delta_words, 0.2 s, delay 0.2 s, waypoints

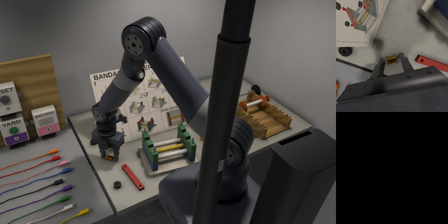R -195 835 843, 0 100 1, 95 0 -31, 44. Base. Camera 851, 2 59 81, 100 -4 0

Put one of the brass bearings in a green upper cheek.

R right 0 ccw 1 close 44 B500500500
